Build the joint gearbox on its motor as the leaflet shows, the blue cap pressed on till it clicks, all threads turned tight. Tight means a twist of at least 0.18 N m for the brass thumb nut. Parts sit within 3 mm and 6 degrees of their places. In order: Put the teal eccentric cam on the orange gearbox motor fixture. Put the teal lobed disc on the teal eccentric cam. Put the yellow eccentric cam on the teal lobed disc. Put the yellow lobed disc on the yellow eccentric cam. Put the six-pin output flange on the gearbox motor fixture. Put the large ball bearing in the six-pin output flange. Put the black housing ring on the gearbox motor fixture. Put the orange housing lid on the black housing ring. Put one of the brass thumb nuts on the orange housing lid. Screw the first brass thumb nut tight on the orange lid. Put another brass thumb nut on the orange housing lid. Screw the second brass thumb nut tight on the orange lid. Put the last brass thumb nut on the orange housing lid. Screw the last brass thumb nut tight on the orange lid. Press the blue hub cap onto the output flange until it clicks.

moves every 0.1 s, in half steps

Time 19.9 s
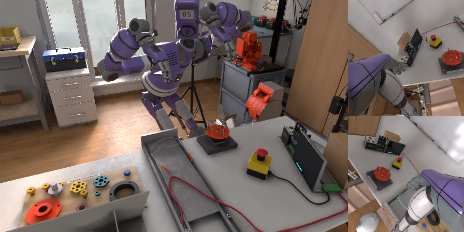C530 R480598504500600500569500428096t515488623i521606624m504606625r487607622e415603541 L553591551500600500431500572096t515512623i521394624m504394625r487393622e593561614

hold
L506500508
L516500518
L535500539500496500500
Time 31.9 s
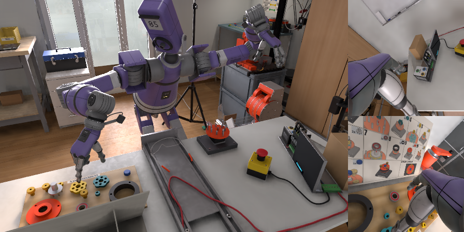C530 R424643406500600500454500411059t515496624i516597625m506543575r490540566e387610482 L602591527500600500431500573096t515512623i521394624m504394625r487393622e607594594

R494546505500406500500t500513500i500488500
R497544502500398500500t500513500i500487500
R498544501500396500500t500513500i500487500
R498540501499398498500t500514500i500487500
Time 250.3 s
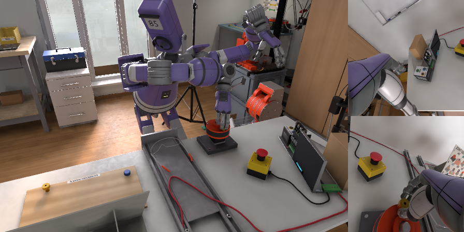C530 R547641471500600500480500402022t516528625i524564625m506564625r490540559e481582472 L602591527500600500431500572096t515512623i521394624m504394625r487393622e607595593

Rt500499500i500502500m500502500
R500500500500500500500t500498500i500503500m500503500
hold
R500502500500474500500m500502500e482490493
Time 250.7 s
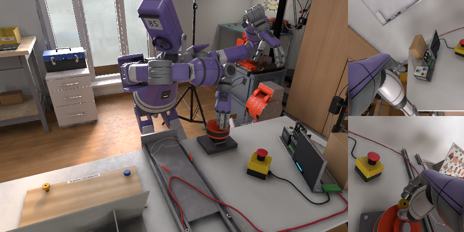C530 R547641471500600500478500403027t515525625i524567625m506567625r490540559e482582472 L602591527500600500431500573096t515512623i521394624m504394625r487393622e607595593

R500502500500426500500m500502500r500500502
R500500500502390499500i500501500r500500504
R498500501502376499500r500500505e392510455
R500500500502374499500r500500504
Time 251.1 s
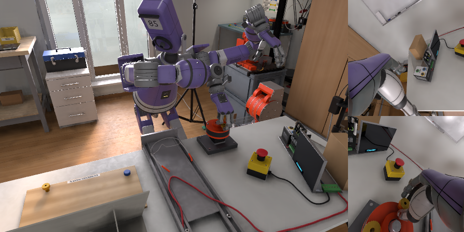C530 R547641471499600500543501410028t516525625i524568625m506569625r490540563e466582465 L602591527500600500431500573096t515512623i521394624m504394625r487393622e607595593

R500498500500378500500e403528469
R500500500500382500500e420528478
R499498498502392499500m501500500r500500501
R500500497503402498500e466536489
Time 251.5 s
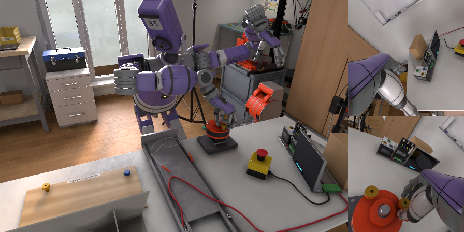C530 R546641471498600499595502470029t516525625i524568625m506569625r490540565e451587461 L602591527500600500431500572096t515512623i521394624m504394625r487393622e607595593

R502498499503406498500
R502500499502408499500e513568490
R503500500502404499500e538598493
R502502499500396500500e568588503
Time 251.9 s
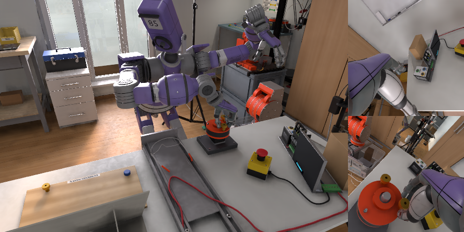C530 R547641471499600500593501536029t515525625i524568625m507569625r490540566e452601459 L602591527500600500431500572096t515512623i521394624m504394625r487393622e607595593

R500502500500386500500t499503500i500498500m500497500
R501500502502410499500t499506500i500493500m500495500
R501498502502448499500
R499500498498524501500t500502500i500496500m500495500e481492495
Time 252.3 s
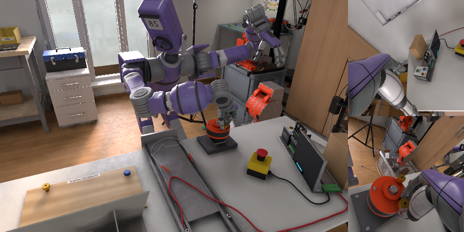C530 R547641471501600501556499583021t515528625i524564625m507565625r490540566e466608461 L602591527500600500431500572096t515512623i521394624m504394625r487393622e607595593

R499500498497586502500t500500499i500501500m500498500
R497500500498612501500t501507498i499498499m499498499
R498502501502612499500t502511497i499494498m499495497r500500497e429466489
R500500500502604499500t501514497i499492498m499493497
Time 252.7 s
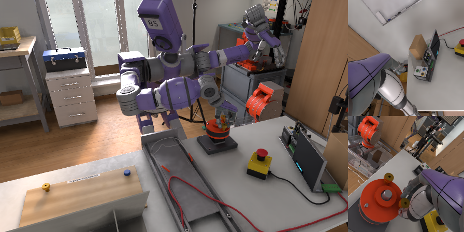C530 R547641471499600500595501530020t515530624i524564625m506565625r490540565e452604459 L602591527500600500431500572096t515512623i521394624m504394625r487393622e607595593

R500500500500602497500r500500497
R500500500499602498500r500500497e502468503
R500500500499606498500r500500497
R502500499500614500500i498493498r500500497
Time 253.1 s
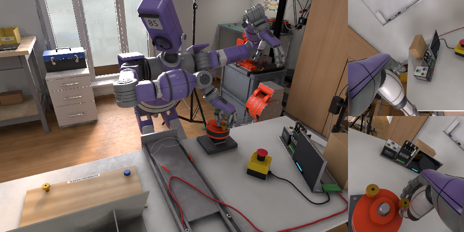C530 R547641471499600500591501459018t514531624i525564625m506564625r490540561e452596459 L602591527500600500431500573096t515512623i521394624m504394625r487393622e607594594

R502500499500618500500
R502500499499622498500r500501497e596476527
R502500499499624498500e603470539
R500500500498624501500t502510497i499495499m500496499e603440554
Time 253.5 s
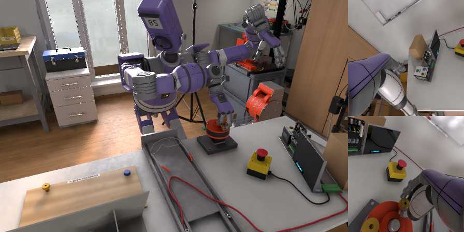C530 R547641471500600501528500404019t514530625i524563625m506563625r490541558e470591464 L602591527500600500431500572096t515512623i521394624m504394625r487393622e607594594

R499500498498596501500t501504499i500498500m500498500r500499501e579438553
R499500498498556501500t500499500i500501500m500501500r500499502e545452539
R499500498500484500500t500499500i500502500m500501500
R499502498501420502500t500499500i500503500m500502500
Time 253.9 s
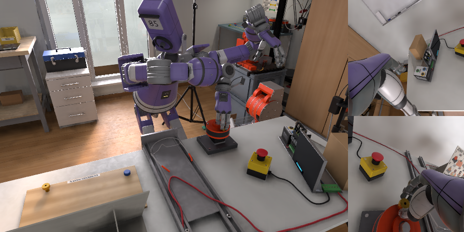C530 R547641471500600500490500400022t514528625i524565626m506564625r490540559e479581471 L602591527500600500431500573096t515512623i521394624m504394625r487393622e607595593

R499500498503384500500t500499500i500503500m500503500
R500500500502374499500t500497500i500503500m500504500
R501500502502374499500e395530462
R500500503502376499500m500501500
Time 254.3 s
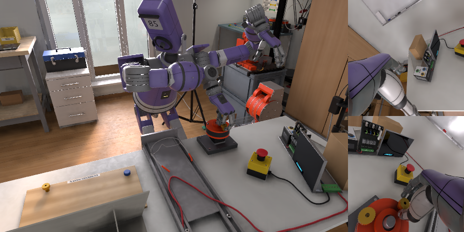C530 R547641471499600500567501426028t514525625i524568626m506568625r490540559e459585462 L602591527500600500431500573096t515512623i521394624m504394625r487393622e607595593

R500498500500384497500r500500503
R499498498500394497500t501500500m501500500r500500505e452538487 Le500498500
R500498500500400497500r500500505
R503498500500402497500r500500504
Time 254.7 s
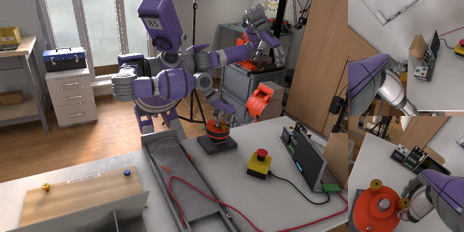C530 R546641471498600499600501495029t515524625i524568626m506568625r490540564e449593459 L602591527500600500431500573096t515512623i521394624m504394625r487393622e607595593

R502500499502404499500m500501500e528584494
R502500499502394499500e554596501
R500502500503384500500t500502500i500499500m500499500
R501498502502398499500t500507500i500494500m500495500
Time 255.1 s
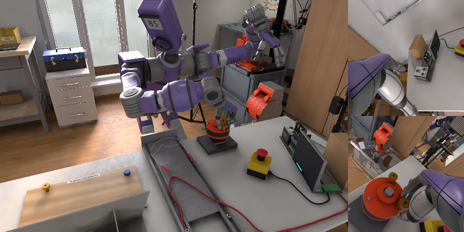C530 R547641470500600500577501564029t515525625i524568626m506569625r490540566e459608460 L602591526500600500431500573096t515512623i521394624m504394625r487393622e607595593

R501498502502428499500
R500500500500494500500t500506500i499494500m500495500
R502502499498566501500t500502500i499498500m500499500
R499502498498606501500t500508498i499497499m500498499e417486481
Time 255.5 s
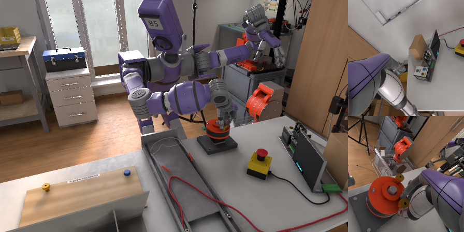C530 R547641471500600500571500571021t515528625i524564626m507565626r490540566e462609460 L602591527500600500431500573096t515512623i521394624m504394625r487393622e607595593

R499500498500610500500t501512496i499494498m499495498r500500497
R500500500502608499500t502514495i499492497m499493497
R500500500500604497500t502513496r500500497
R500500500499600498500r500500497
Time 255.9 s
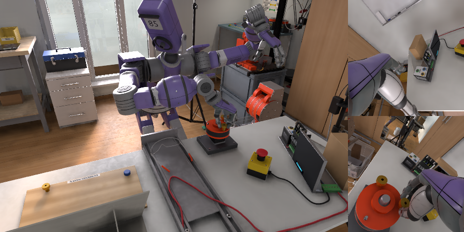C530 R547641471499600500600501502019t515530624i524563625m506564625r490540563e450603458 L602591527500600500431500573096t515512623i521394624m504394625r487393622e607595593

R500500500500606500500r500500497
R502500499500610500500r500500497
R502498499499616498500
R502498499499624498500r500501497
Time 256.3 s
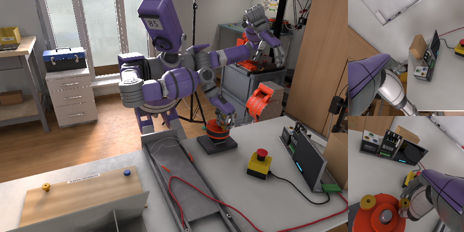C530 R547641471499600500573501431018t515530624i525563625m506564625r490540560e458597460 L602591527500600500431500572096t515512623i521394624m504394625r487393622e607595593

R502500499500626500500e604470533
R500500500500626500500e603428552
R500498500498606501500t501507498i499496499m500498499e584418556
R499498498498576501500t501500500i500501500m500500501r500499501e561434549
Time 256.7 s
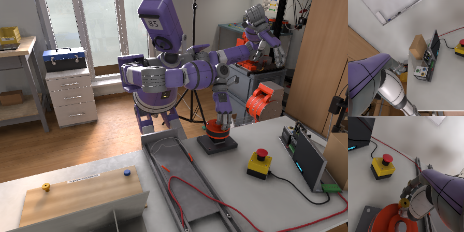C530 R547641471500600500497500400019t514529624i524563625m506563625r490541557e478586469 L602591527500600500431500573096t515512623i521394624m504394625r487393622e607595593

R499498498500516500500t500499500m500501500
R499500498500442500500t500499500i500502500m500502500
R500500500500392500500t501499500i500503500m500503500
R500500500500376500500t500498500i500503500m500503500
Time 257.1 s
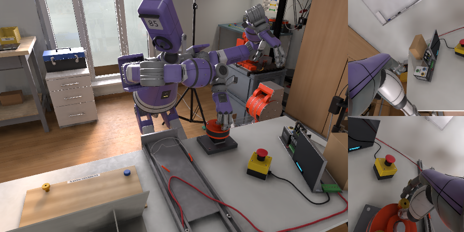C530 R547641471500600500522500402024t515527625i525565625m506565625r490540558e472582467 L602591527500600500431500573096t515512623i521394624m504394625r487393622e607595593

R500500500500374500500t500497500i500503500e394524461
R498500501503376500500
R498498501502382499500t500499500m500501500r500500503
R500498500500392497500r500500505e443534486
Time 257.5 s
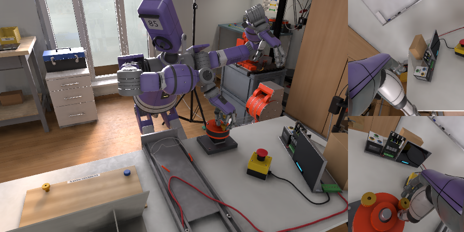C530 R546641471498600500588501453029t515524625i525568625m506567625r490540559e453589461 L602591527500600500431500573096t515512623i521394624m504394625r487393622e607595593

R502498499500402497500i499501500m501501500r500500505 Le500500503
R502498499502402499500r500500504
R502498499502404499500r500500503e514572492
R502502499502402499500m500501500e545602496
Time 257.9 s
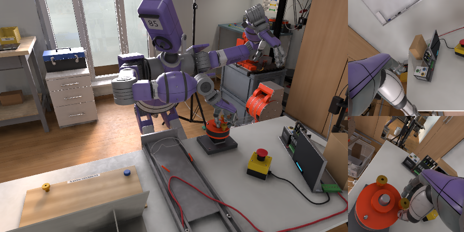C530 R547641471499600499598501520029t515524625i524569625m507568625r490540565e450597459 L602591527500600500431500573096t515512623i521394624m504394625r487393622e607595593

R502502499502390499500
R500502500502388499500t500505500i500497500m500497500
R501498502500412500500t500506500i500491500m500495500
R501500502500444500500t500506500i500495500
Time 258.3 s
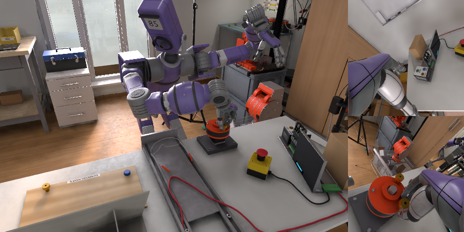C530 R547641471500600500560499580023t515528625i524566625m507566625r490540566e465609461 L602591527500600500431500572096t515512623i521394624m504394625r487393622e607595593

R500500500498474501500t500503500i500495500m500495500
Ri500498499m500499500
Rt501507498i499495499m500498499
R500500500t501512496i499494498m500496498r500500497
